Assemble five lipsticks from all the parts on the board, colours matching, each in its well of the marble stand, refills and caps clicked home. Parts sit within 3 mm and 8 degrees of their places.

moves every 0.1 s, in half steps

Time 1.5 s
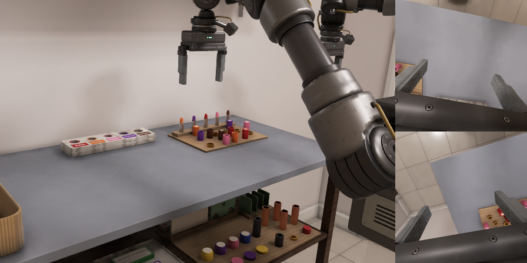C517 R610552592500600500420500440110e655489547 L504546515500600500420500440110e534488459

hold
L500500500500502500500
L497504497499506502500
L492510493497516503500
L486516490496528505500
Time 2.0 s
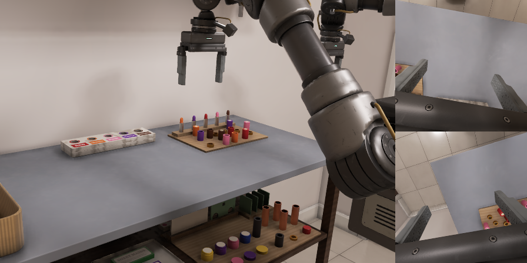C517 R610552592500600500420500440110e655489547 L504546515499600500419499442110e533488458

L479522487494542505500e481504492
L476528484494554506500e476506489
L470534482491564508500e472508487
L470538482491574510500e470506482
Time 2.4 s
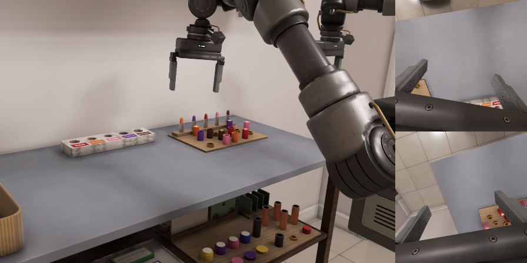C517 R610552592500600500420500440110e655489547 L499552512494600496403493475110e529488456

L467540484490582512500e465506479
L469542484488592511500e463508476
L469542486488598513500e462510474
L469540491488602513500e461510471
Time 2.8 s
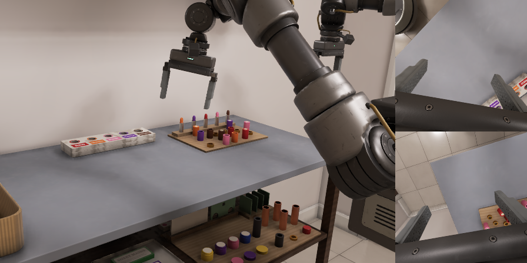C517 R610552592500600500420500440110e655489547 L493560509484599495407486534110e522490452

L472538496487606515500e459512471
L477534499487606517500e459512471
L482532503486606519500e461514469
L488528507488602519500e464514468
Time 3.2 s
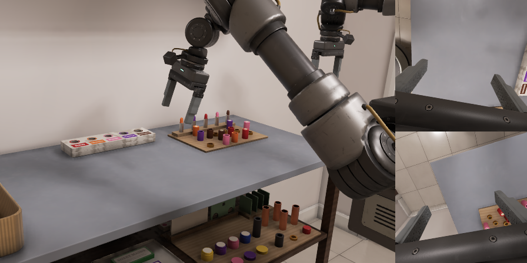C517 R610552592500600500420500440110e655489547 L488567508472596502454484588110e514492446

L490522512488598519500e466514469
L494518513489592522500e467514471
L498514512491584522500e469514472
L503508511493574523500e473514473
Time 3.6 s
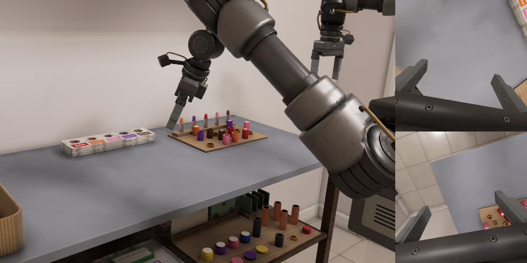C517 R610552592500600500420500440110e655489547 L487571511465592514510489599110e508495440

L505504512494564521500e478512477
L505502512494554519500e481510482
L503502509495542515500e484508485
L503500505498530512500e489506488
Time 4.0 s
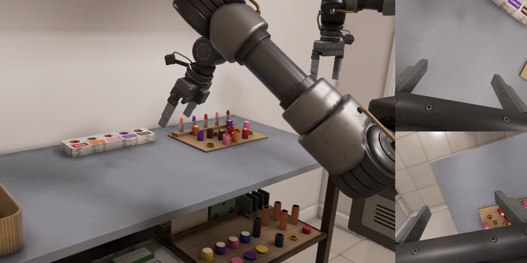C517 R610552592500600500420500440110e655489547 L487572513460588527553498585110e504497436

L501500502500518506500
hold
hold
L502500501
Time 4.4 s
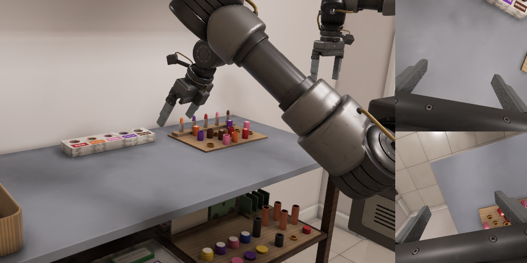C517 R610552592500600500420500440110e655489547 L488572513460587530560500580110e503498435

hold
hold
B502500497
B507500487
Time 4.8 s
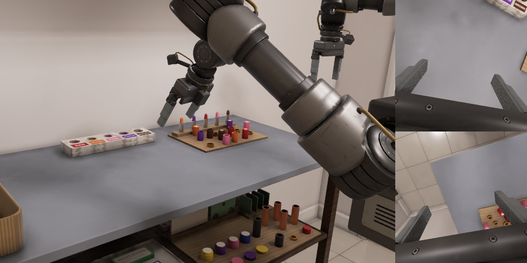C517 R610552592500600500420500440110e655489547 L488572514460587530560500580110e503498435

B514500472
R503502505 L500502506 B523499457
L501502509 B529499445
B535498435
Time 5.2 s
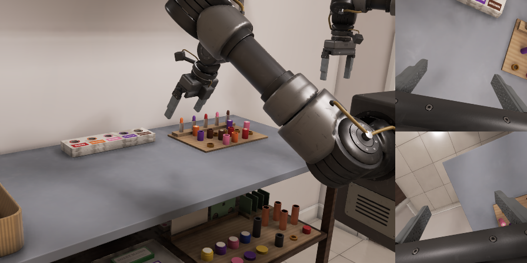C517 R624552601500600500414500450110e664489551 L493572537464587535568499573110e499498458

R504502501 L503500503 B537498430
B538497428
B538497428
L502498501499500502500 B535498436
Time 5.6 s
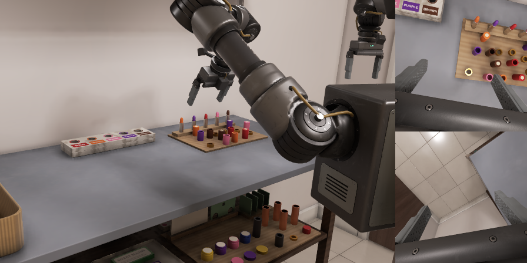C517 R653552613500600500405500469110e681489556 L512572579472587541582500557110e500498500

R500500500 B530498446
B524499455
L497498495 B516499469
R497498495 B508499485
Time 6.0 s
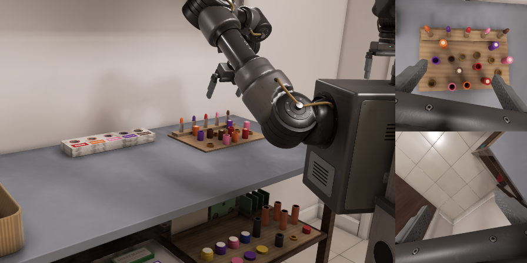C517 R672552618500600500402500482110e691489558 L527572604477587544589501545110e506498526

R495498496 L495498494
hold
hold
hold
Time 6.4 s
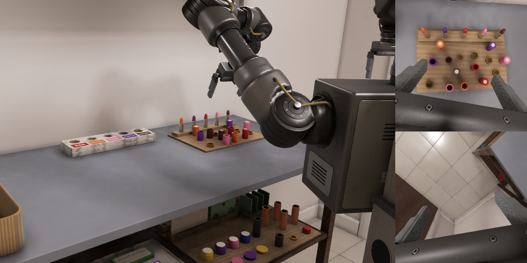C517 R672552618500600500401500483110e692489558 L527572604478587545590500544110e505498527

hold
hold
hold
L503506505500500500460 B500500500
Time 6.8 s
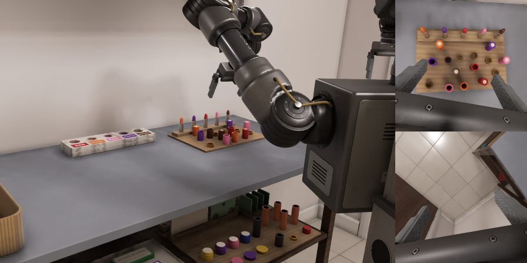C517 R672552618500600500401500483110e692489558 L527572604478587545590500544110e505498527

L509516513498500499460
L518544524496500499460
L523570534493500496500
L525590541491500495500
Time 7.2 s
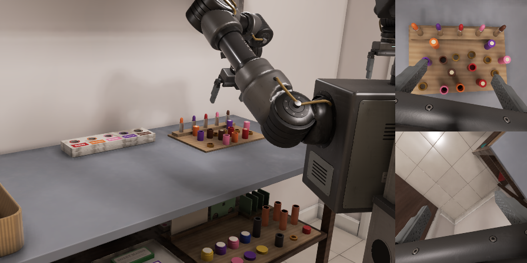C517 R672552618500600500401500483110e692489558 L530579608479588542590500544110e508502533

L526592544491500495500
L526584539493500496460
L522572532495500496460
L514552521497500497469e519530527
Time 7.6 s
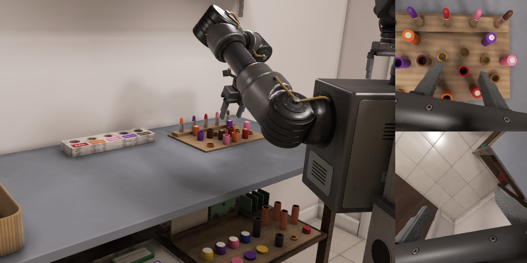C517 R672552618500600500401500483110e692489558 L535596616481591537589500545054e513513544

L507532511
L503514503
hold
hold
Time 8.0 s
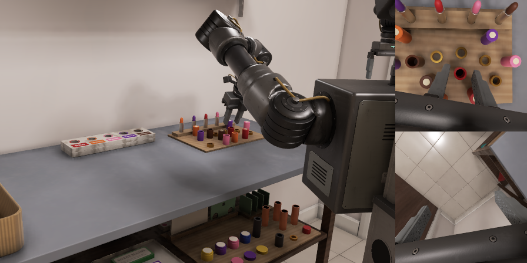C517 R672552618500600500401500483110e691489558 L536600618482591537590500545038e515515546

hold
L500508500
L501516502
L501526502
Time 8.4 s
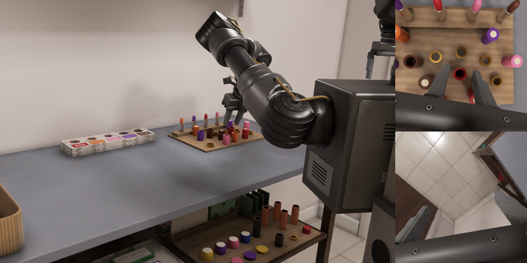C517 R672552618500600500401500483110e691489558 L536601618482591537590500544038e515516547

L500530500
L500528500
L498520499
hold
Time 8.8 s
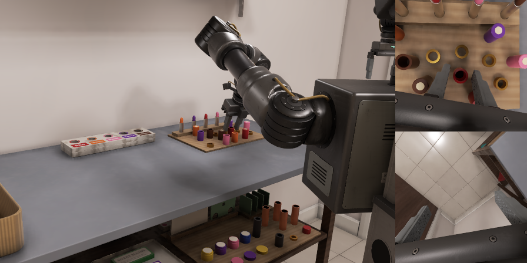C517 R672552618500600500401500483110e691489558 L536607618482591537590500545038e514519548

hold
hold
L500500500500500500462
hold
hold
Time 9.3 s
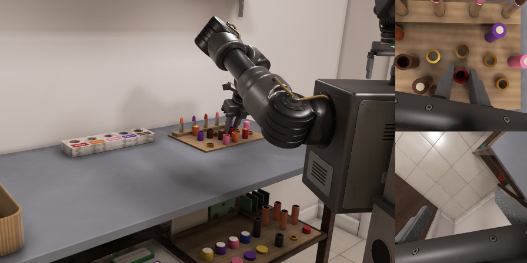C517 R672552618500600500401500483110e691489558 L536607618482591537590500545025e514519548

hold
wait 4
L501484498
L495466496
L474444490
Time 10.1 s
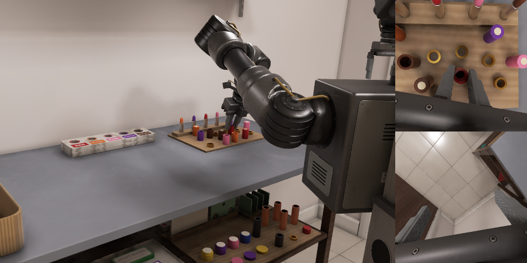C517 R672552618500600500401500483110e691489558 L536604618482591537590500544023e514518547

L450436478500498500500
L422448468500494500500
L402472459498492499500e435480447
L390492456498492499500e422502447
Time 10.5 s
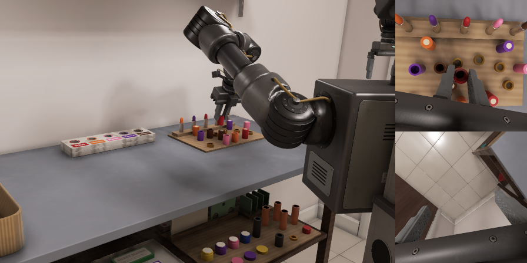C517 R672552618500600500401500483110e692489558 L522595612481591536588500547023e504512538

L390498456500490500500e418518446
L390502456500490500500
L390502456499490502500
L390500456499490502500
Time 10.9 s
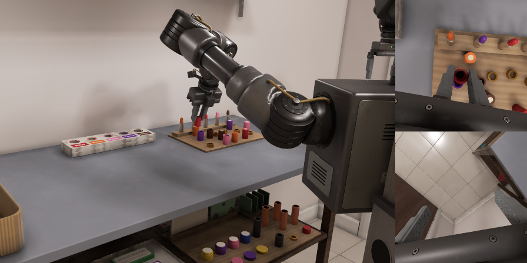C517 R672552618500600500401500483110e692489558 L501595604479591535585500552023e489516527

L391500454499490502500
L389500453500490500500
L390500456500490500500e450516439
L390502456500490500500e455516440
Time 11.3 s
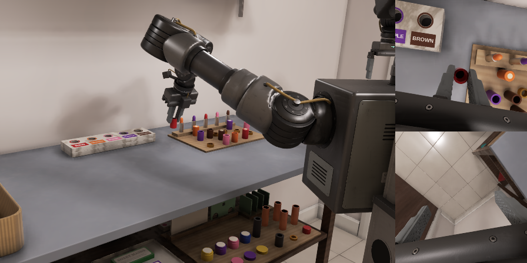C517 R672552618500600500401500483110e692489558 L482595596477591533582500557023e478519515

L392500457500490500500e456528445
L392500457500490500500e458534445
L390500456500490500500
L390502456499490502500
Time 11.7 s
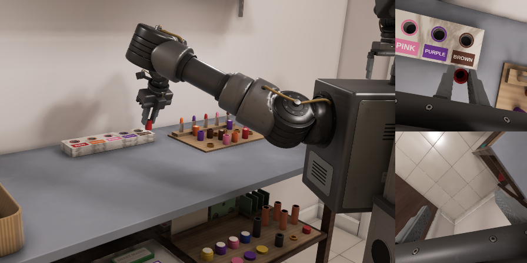C517 R672552618500600500401500483110e692489558 L458595586475592532578499563023e470524505

L391502454499490502500
L393500455499490502500
L390498456502490501500
L390500456502490501500
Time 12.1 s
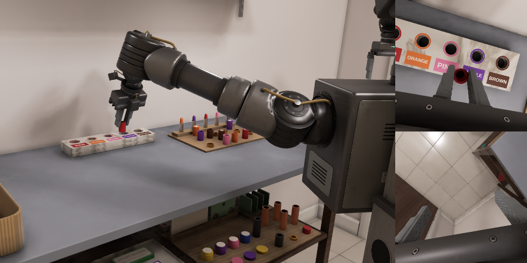C517 R672552618500600500401500483110e692489558 L437595577473591530573500568023e466529497

L388500455499490502500
L390500456499490502500
L394500457499490502500e496520505
L403502460e498520514
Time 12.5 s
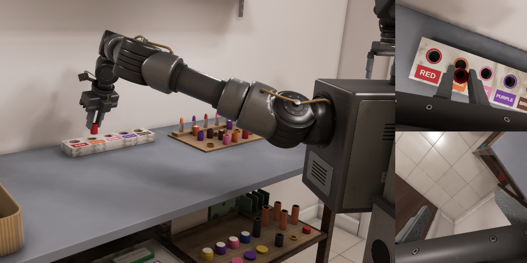C517 R672552618500600500401500483110e692489558 L416596569471591528569500573023e465532496

L418506467499496502500
L446512479
L474516490
L492512498
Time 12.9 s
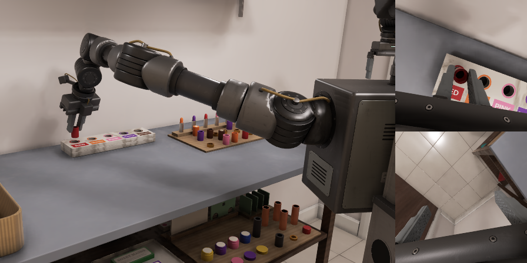C517 R672552618500600500401500483110e692489558 L404598564470591527568500574023e465535498

L498506499
hold
hold
hold
L502502499
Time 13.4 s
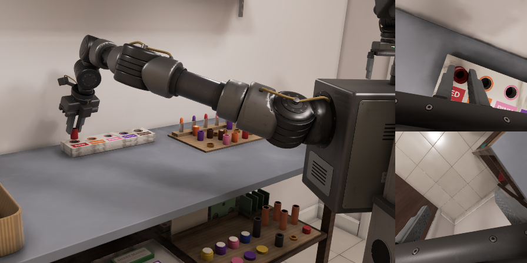C517 R672552618500600500401500483110e692489558 L404599564469591527568501574023e465535498

L503506497
L501508496
L501508498
L500510500
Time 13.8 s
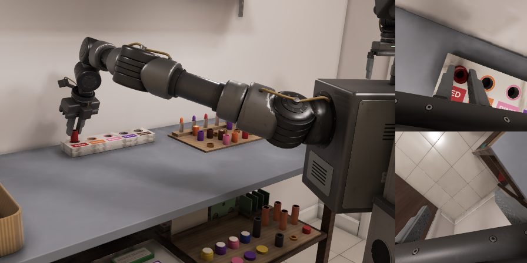C517 R672552618500600500401500483110e692489558 L404600563469591527568501574023e464536497

L502514501
L500516500
L501518498
L500516500
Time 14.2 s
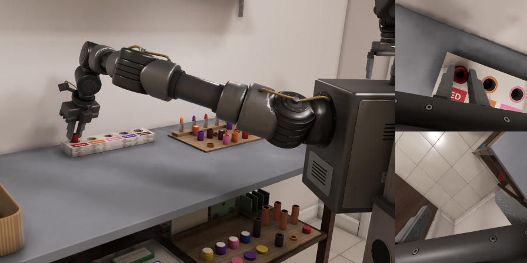C517 R672552618500600500401500483110e692489558 L404603563470591527567500574023e464537497

L500512500e496514499
L500506500
hold
hold
L500502500501498498515
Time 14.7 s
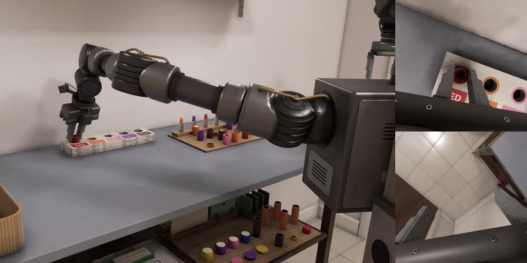C517 R672552618500600500401500483110e692489558 L404605563469591528568500574023e463539497

hold
L500502500500500500500
L500500500
hold
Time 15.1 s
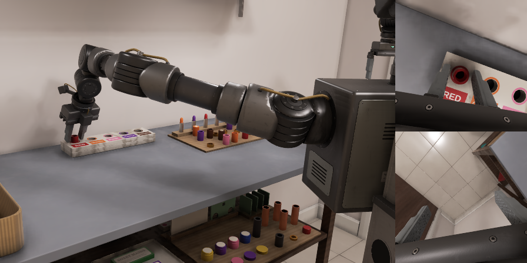C517 R672552618500600500401500483110e692489558 L404605563470591528567500574038e463539497

L500492500
L502482501
L507458504
L518436510500500500494
